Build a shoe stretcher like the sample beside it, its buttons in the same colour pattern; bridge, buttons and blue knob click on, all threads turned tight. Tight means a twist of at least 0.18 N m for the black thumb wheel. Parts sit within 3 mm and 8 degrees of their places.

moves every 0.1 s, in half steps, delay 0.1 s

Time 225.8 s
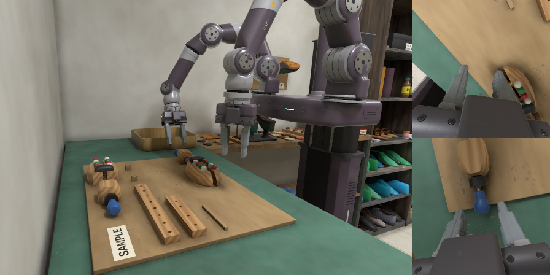C511 R472560511517591463409501460051e504452534 L519546419500600500406500534041e554429432

R503496497
hold
R503498500
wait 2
R503512497
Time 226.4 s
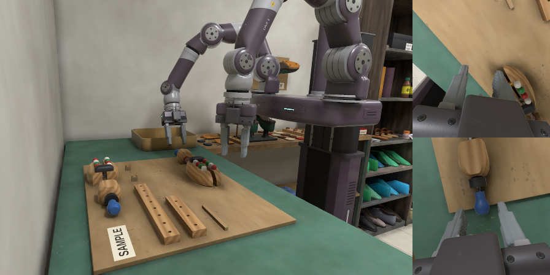C511 R472560511517591463409500460051e504452534 L519546419500600500406500534041e554429432

R503528494
R504540493
R506542491
R504530493
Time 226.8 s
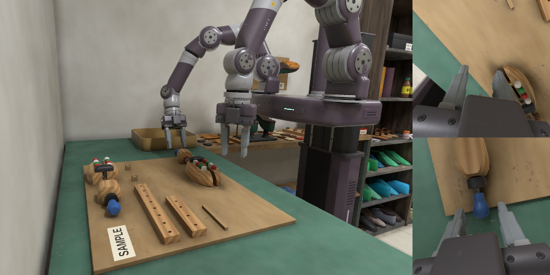C511 R472566510517591463409501459051e502456533 L519546419500600500406500534041e554429432

R503514497
hold
hold
R503498500500500500460
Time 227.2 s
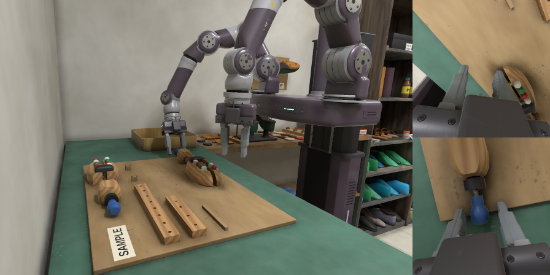C511 R472570509517591463409501460051e501460533 L519546419500600500406500534041e554429432

R503498500500500500460
R503498500500500500464
hold
R501498501500500500518
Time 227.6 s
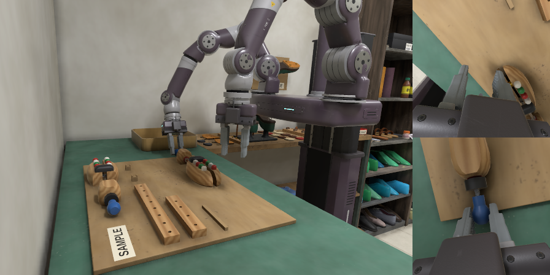C511 R472570509517591463409501460026e501460533 L519546419500600500406500534041e554429432

hold
hold
hold
R503496500
R501480501
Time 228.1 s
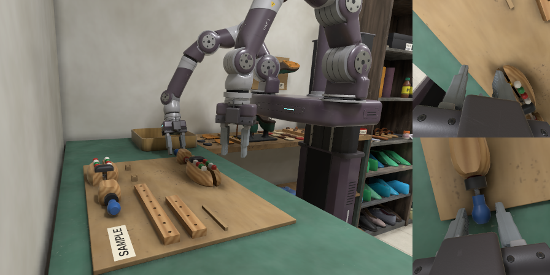C511 R472570509517591463409501460044e501460533 L519546419500600500406500534041e554429432

R500462506
R500452508
R500456508
R501472504
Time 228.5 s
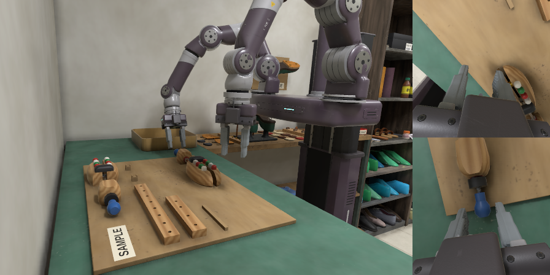C511 R472562510517591463408500460044e503455534 L519546419500600500406500534041e553429432

R501490501500498500500
hold
hold
R496478513
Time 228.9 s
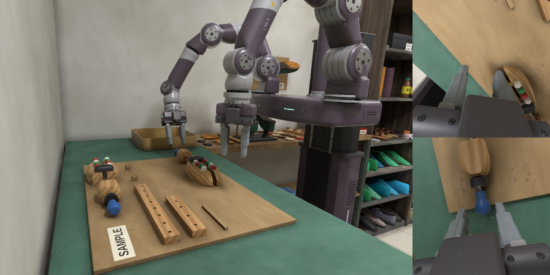C511 R472560511517591463409500459044e504452534 L519546419500600500406500534041e553429432

R490458527
R487450533
R490456530
R493472518
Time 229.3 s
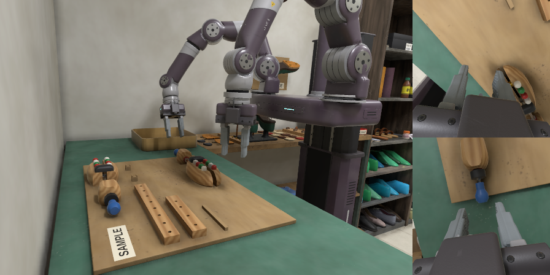C511 R469552516517591463409500459044e505448537 L519546419500600500406500534041e554429432

R499488507
hold
hold
hold
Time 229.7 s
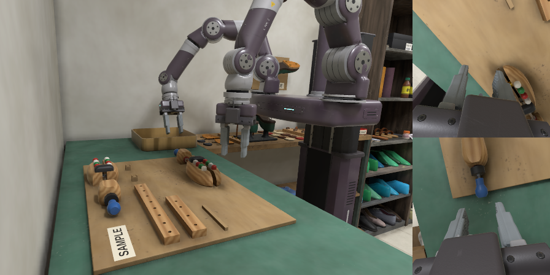C511 R469550517517591463409500459044e506446538 L519546419500600500406500534041e553429432

hold
hold
hold
hold
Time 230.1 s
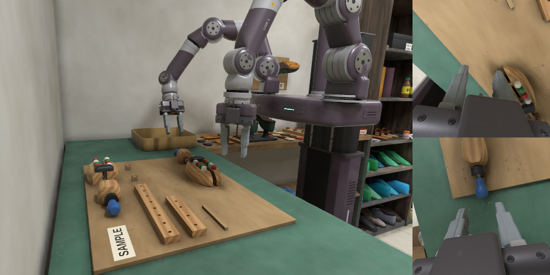C511 R469550517517591463409500459044e506446538 L519546419500600500406500534041e554429432

hold
hold
hold
hold
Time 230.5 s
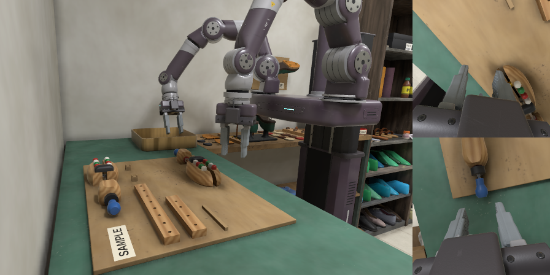C511 R469550517517591463409500459044e506446538 L519546419500600500406500534041e553429432

done
